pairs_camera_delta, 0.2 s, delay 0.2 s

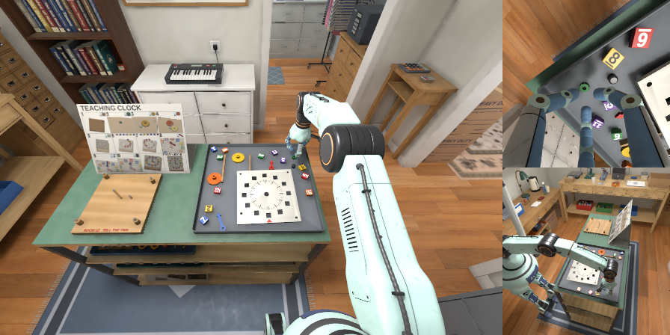R 207 -78 901, 1 62 78, -89 37 -29, 26, tips 0 -21 147, 19 10 146, -18 10 147. Base. Head 0 50. Camera 702, 0 -64 -77

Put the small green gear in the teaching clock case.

position x=+0 y=+5 z=+6 rotation rx=-1.1 ry=+0.0 rz=+0.0 grip=+1 thumb thumb_x=+0 thumb_y=+0 thumb_z=+0 index index_x=+0 index_y=+0 index_z=+0 middle middle_x=+1 middle_y=+0 middle_z=+0 | base forward=+0 left=+0 turn_left=+0.0 | head pan=+0.1 tilt=+0.0
